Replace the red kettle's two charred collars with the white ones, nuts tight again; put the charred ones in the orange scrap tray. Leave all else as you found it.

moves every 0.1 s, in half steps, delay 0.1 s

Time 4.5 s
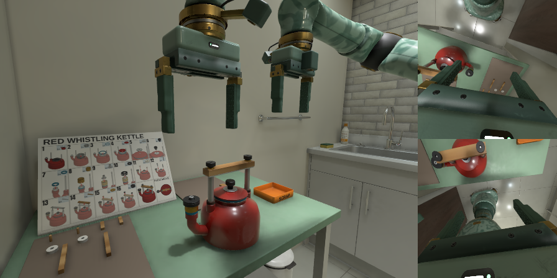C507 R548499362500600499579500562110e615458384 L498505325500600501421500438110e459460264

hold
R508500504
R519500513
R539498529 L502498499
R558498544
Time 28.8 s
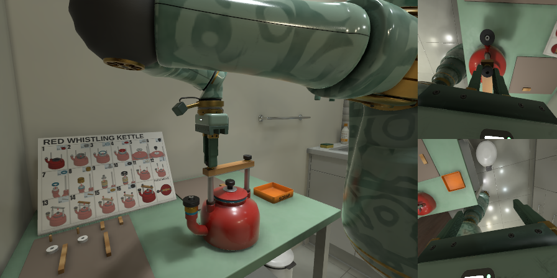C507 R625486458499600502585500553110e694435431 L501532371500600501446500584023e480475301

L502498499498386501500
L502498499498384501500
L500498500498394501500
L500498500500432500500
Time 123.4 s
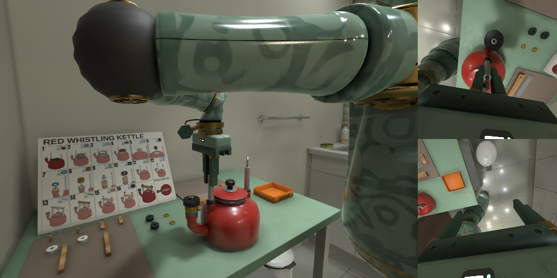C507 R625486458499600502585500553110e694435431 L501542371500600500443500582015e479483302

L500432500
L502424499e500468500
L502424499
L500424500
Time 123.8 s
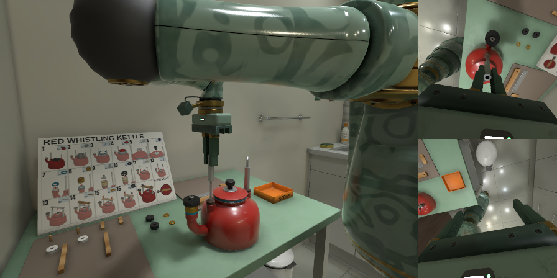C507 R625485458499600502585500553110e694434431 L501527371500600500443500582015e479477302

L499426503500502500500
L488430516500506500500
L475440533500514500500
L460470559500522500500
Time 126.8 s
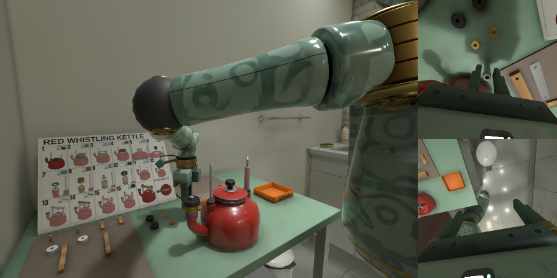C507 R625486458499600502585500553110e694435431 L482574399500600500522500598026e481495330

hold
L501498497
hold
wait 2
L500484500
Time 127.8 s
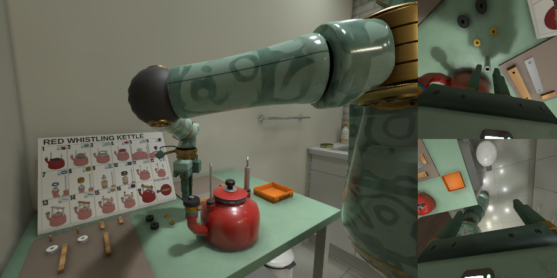C507 R625486458499600502585500553110e694435431 L482561398500600500520500598032e480489327

L515392495500476500500
L520390496499470498500
L526392496497466499500
L540396493497462499500
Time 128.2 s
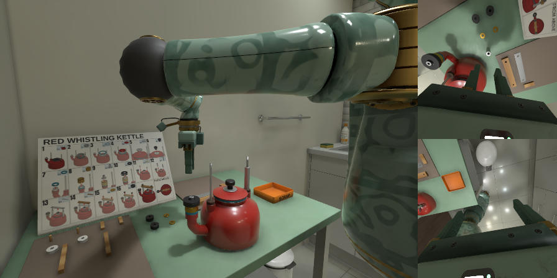C507 R625486458499600502585500553110e694435431 L486539398500600501500499600032e479480325

L554406491498460501500
L575430484498460501500
L595456482499460498500
L607478480499462498500
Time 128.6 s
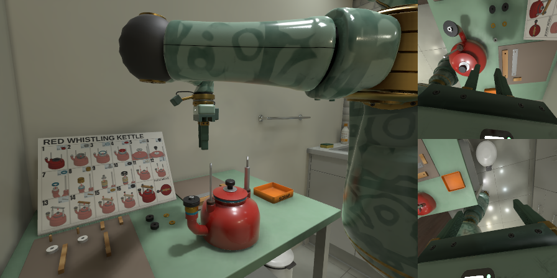C507 R625486458499600502585500553110e694435431 L501524395500600501472499596032e479475326

L610490481497464499500
L608498482497466499500
L601504482500468500500
L575514484500476500500e506512532
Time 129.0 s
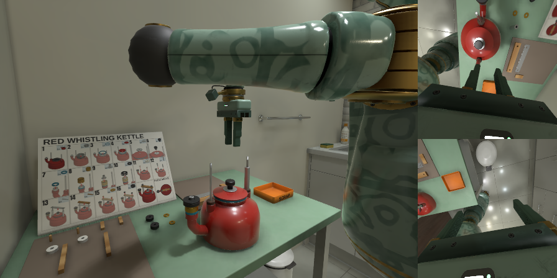C507 R625486458499600502585500553110e694435431 L523523391499600500449499586032e481477333

L546522492499486498500e505512522
L520516496
L508506498
hold
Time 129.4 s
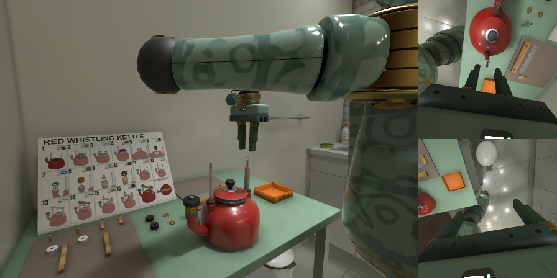C507 R625486458499600502585500553110e694434431 L529526390500600500444500583032e481478336

hold
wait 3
L501512502
L503528503500498500500
L503550503
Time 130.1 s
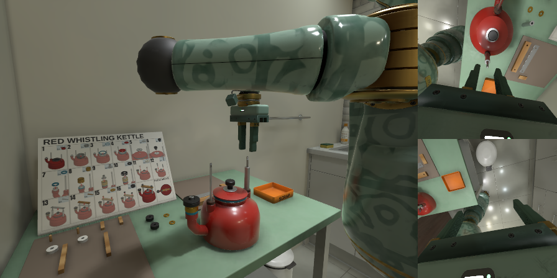C507 R625486458499600502585500553110e694434431 L529527391500600500444500583032e481480336

L503566501
L502568499
L501560497
L499542498
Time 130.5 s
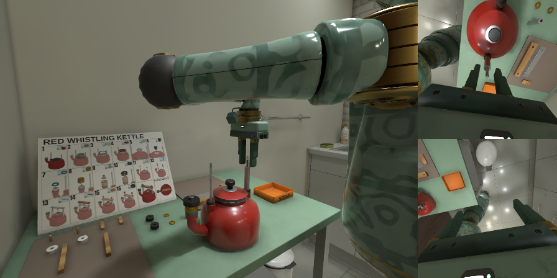C507 R625486458499600502585500553110e694434431 L529539391500600500443500582032e481486336

L499526498
L500510500
hold
hold
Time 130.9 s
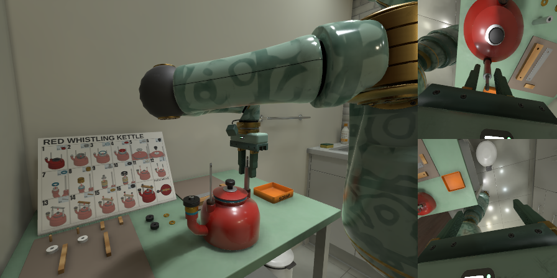C507 R625486458499600502585500553110e694434431 L529546391500600500443500582032e482489336

L500500500500500500496
hold
L499500498500500500496
hold
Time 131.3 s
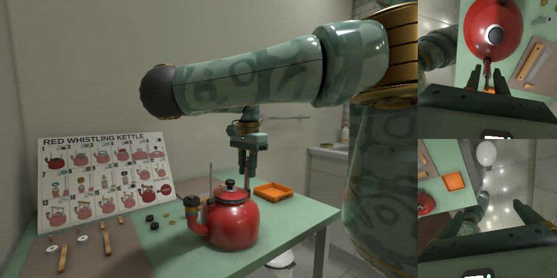C507 R625486458499600502585500553110e694434431 L529546391500600500443500582024e482489336

L502498499500500500496
L502498499
L500498500500500500496
hold
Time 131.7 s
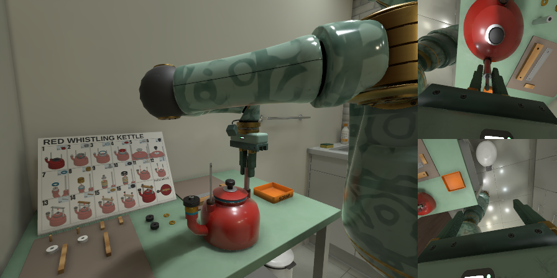C507 R625486458499600502585500553110e694434431 L529545391500600500443500582016e482489336

L500500500500500500496
hold
L502500499500500500496
hold
L499500498
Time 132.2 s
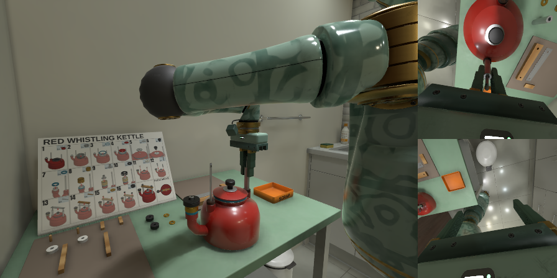C507 R625486458499600502585500553110e694434431 L529545391500600500443500582015e482489336

L499500498
hold
hold
L500484500
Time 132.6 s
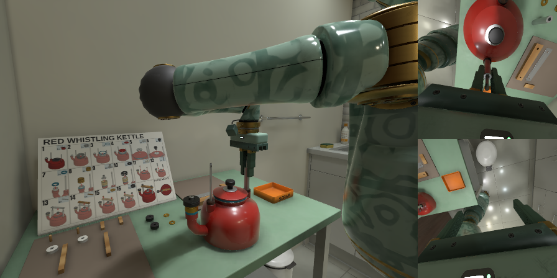C507 R625486458499600502585500553110e694434431 L529545391500600500443500582015e482489336

L500466500
L502446499
L502432499
L500424500
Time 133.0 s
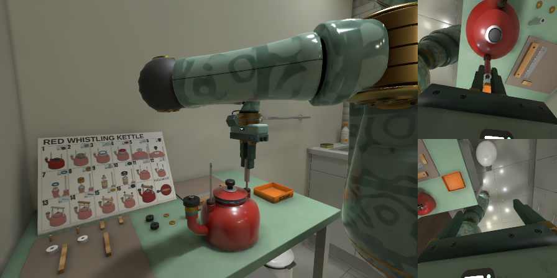C507 R625486458499600502585500553110e694434431 L529535391500600500443500582015e481484336

L500422500
L499422498
L496424501500502500500
L475432508500508500500
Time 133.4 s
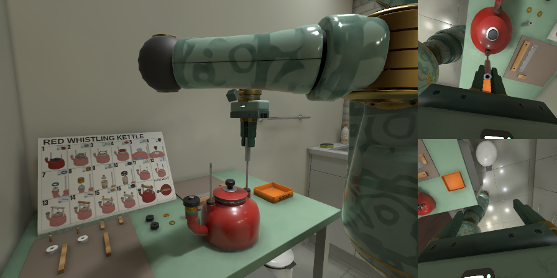C507 R625486458499600502585500553110e694434431 L529521391500600500443500582015e482477337

L451446516500514500500
L423472527500520500500
L404494535500526500500
L394508536501528502500
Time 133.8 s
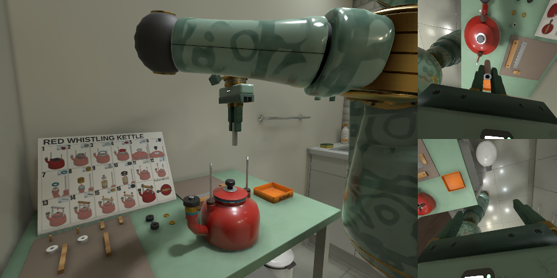C507 R625486458499600502585500553110e694434431 L514512396501600500456501590015e481470333

L396516536501530502500
L404536533501532502500
L413558530503534501500
L430580525503532501500
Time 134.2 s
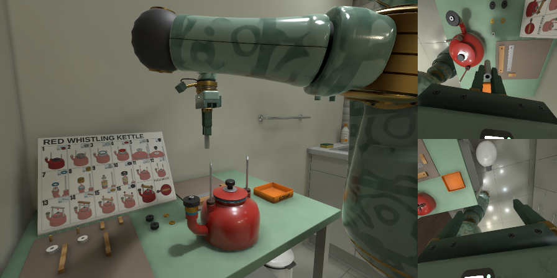C507 R625486458499600502585500553110e694434431 L494519403501600499477501597015e481471332

L444594520503530501500
L455602517501530502500
L459606515501530502500
L460606513503530501500
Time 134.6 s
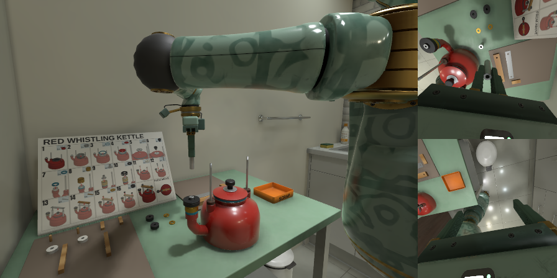C507 R625486458499600502585500553110e694434431 L483539407501600499499501600015e481480335

L462606512503528501500
L464606514503528501500
L468606512503526501500
L479596507501516502500
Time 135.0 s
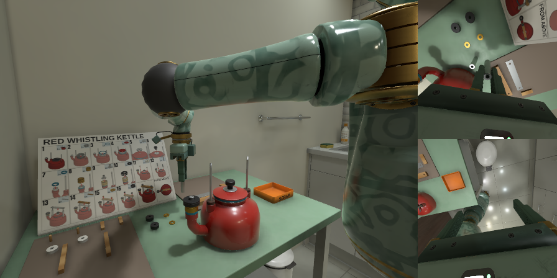C507 R625486458499600502585500553110e694434431 L476561410501600500519500598015e483490339

L492582502501506502500
L500558500
L502534499
L502514499
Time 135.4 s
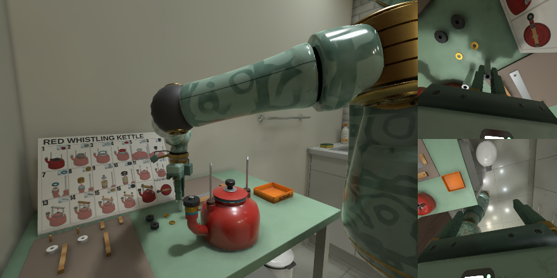C507 R625486458499600502585500553110e694434431 L474573410500600500522500598015e485496341

L502504499
hold
hold
L500500500
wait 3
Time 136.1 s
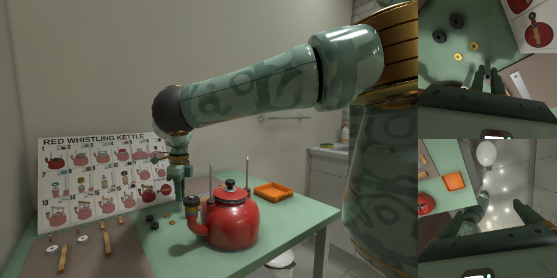C507 R625486458499600502585500553110e694434431 L474574410500600500522500598015e485497342

L500500500500500500511
hold
hold
hold
hold
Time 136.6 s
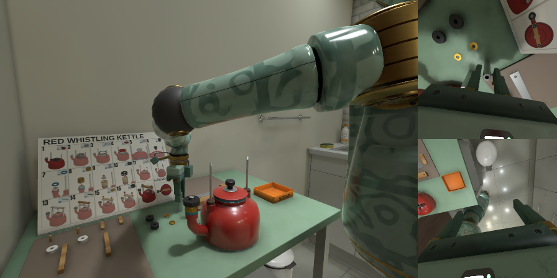C507 R625486458499600502585500553110e694434431 L474574410500600500522500598026e485497342

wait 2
L502484499
L502466499
L503438497500504500500
L506416492501512502508
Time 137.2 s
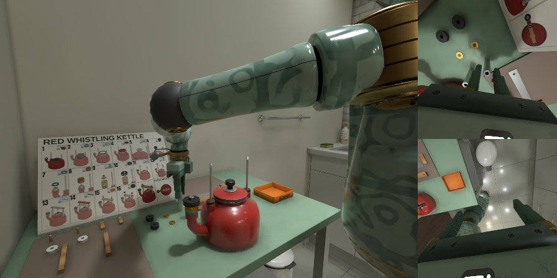C507 R625486458499600502585500553110e694434431 L475568410500600500523500597026e484494340

L510404480502538506500
L519406469504564507500
L525410460505584509500
L530410455507596508500
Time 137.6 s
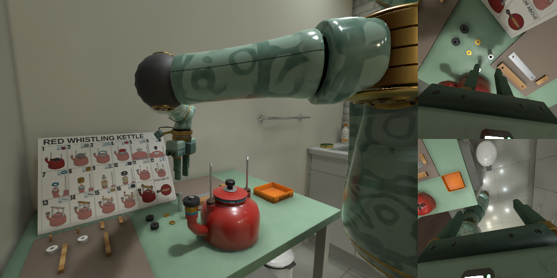C507 R625486458499600502585500553110e694434431 L478548405495600504559500580034e480482330

L531412452509600508500
L533412452510602505500
L538422448514602504500
L545434444518602503500
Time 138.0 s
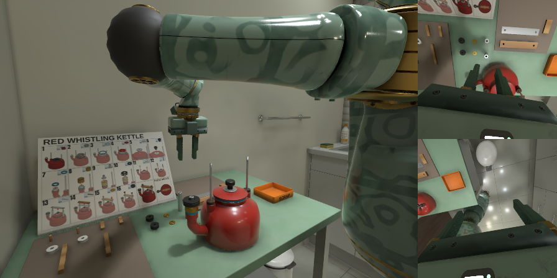C507 R625486458499600502585500553110e694434431 L485530395497599516598500521034e478475314

L552450435523602499500
L559466428527600493500
L561482423527596487500
L558494427524588484500
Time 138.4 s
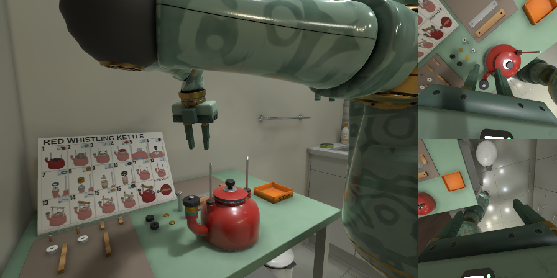C507 R625486458499600502585500553110e694434431 L496522380516594530587500452034e482477292

L544508446517562486500
L526518469510536491500
L512516486504518494500
hold
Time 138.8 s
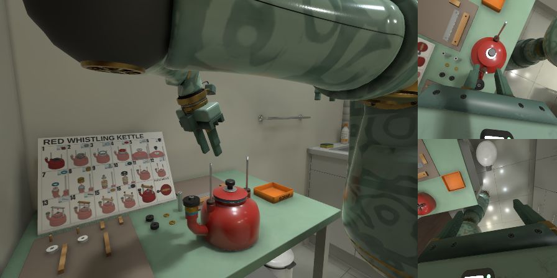C507 R625486458499600502585500553110e694434431 L502525373532590530568501427034e485480283

L501500497499500498500
hold
hold
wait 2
L497512499
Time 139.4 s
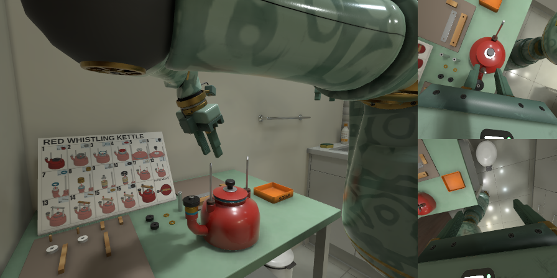C507 R625486458499600502585500553110e694434431 L502525372532590530568500427034e485480283

L497530499
L497554499
L497574499
L499588498
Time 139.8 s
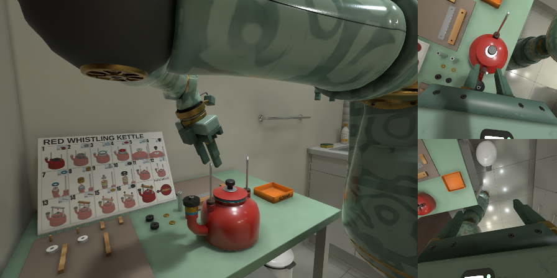C507 R625486458499600502585500553110e694434431 L502533372532590530568500426034e485481283

L500590500
L500582500
L499568498
L499544498
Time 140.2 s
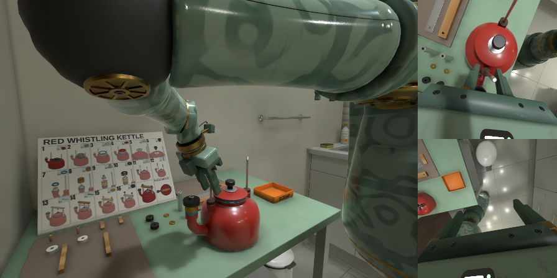C507 R625486458499600502585500553110e694434431 L502551372533590530568500426034e484484285

L499526498
L500510500
hold
L500500500
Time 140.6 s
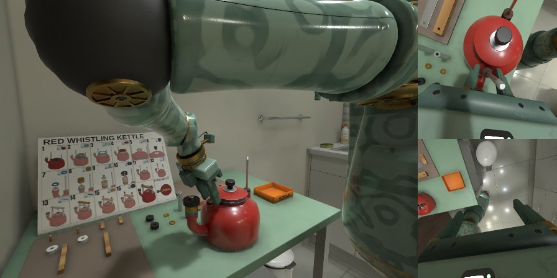C507 R625486458499600502585500553110e694434431 L502557372532590530568500426034e484485286

L500500500500498500496
hold
L502498499500500500496
hold
L500500500500500500496
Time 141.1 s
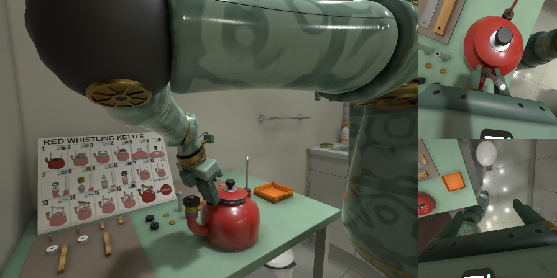C507 R625486458499600502585500553110e694434431 L502557372532590530568500427026e484485286

hold
L499500498500500500496
hold
L500500500500500500496
hold
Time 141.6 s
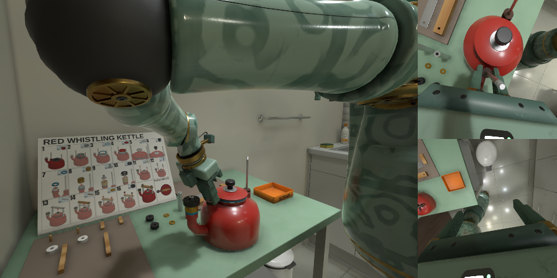C507 R625486458499600502585500553110e694434431 L502557372532590530568500427022e484485286

L500500500500500500505
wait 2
L500484500
L500466500
L499444498
L501430497
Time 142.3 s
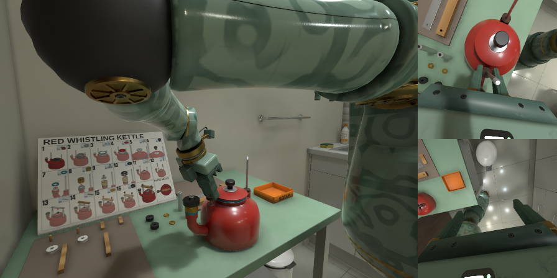C507 R625486458499600502585500553110e694434431 L502550372532590530568500427022e484484285

L502424499
L500422500
L500422500
L503422501
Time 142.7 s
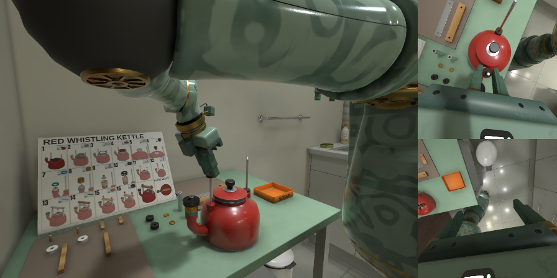C507 R625486458499600502585500553110e694434431 L502534372532590530568500427022e485482283

L512424511498498501500
Re500500500 L527432525500492500500e490480526
L549460549500484500500
L568488568500478500500
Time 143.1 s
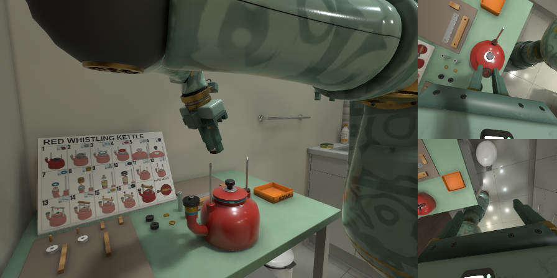C507 R625486458499600502585500553110e694434431 L507521377530590532573500431022e483478288

L580504577500474500500
L580506579502474499500
L580508577502474499500
L578510578502472499500e496484619
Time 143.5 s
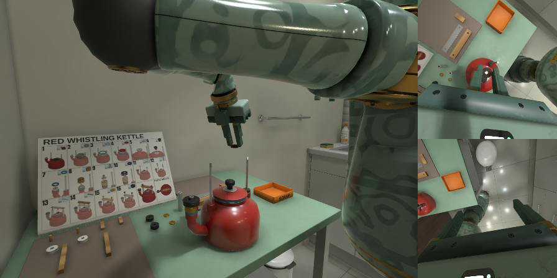C507 R625486458499600502585500553110e694434431 L523522394524590536584500446022e479475309

L578518580502472499500e505488625
L575530577502472499500e512500622
L571546572502472499500e522512621
L568556566503472501500
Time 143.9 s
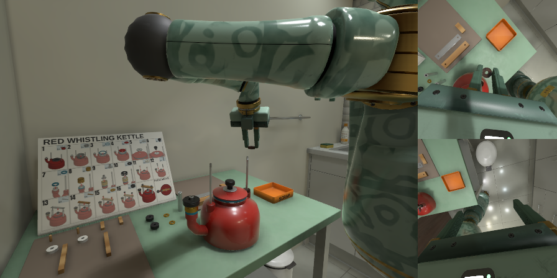C507 R625486458499600502585500553110e694435431 L539528410516590540593500464022e481474334

L565564563503474501500
L564568561502474499500
L562570562502474499500
L562572562502472499500
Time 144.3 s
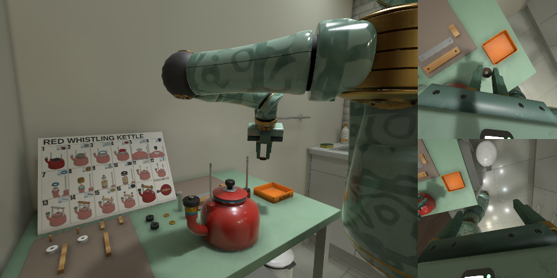C507 R625486458499600502585500553110e694434431 L553542423508590543598500482022e491481357

L561572560502474499500
L561572560502474499500
L561572560502474499500
L561574558502474499500
